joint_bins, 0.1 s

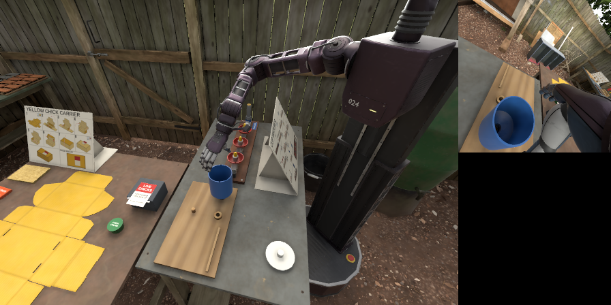R joints 52 65 -72 104 55 -44 25, 501 -251 211, 0 -2 -100, 93 36 -1, 81, tips 12 -25 95, 18 104 95, 4 105 96, -10 105 92, -24 101 75. Torso joints 792. Base. Camera 765 279 758, -38 -66 -65, -85 52 -3

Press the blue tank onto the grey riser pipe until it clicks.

126 124 127 124 128 131 124 255 128 128 128 128 128 128 128 128 128 128 128 128 128 128 128 128 128 128 128
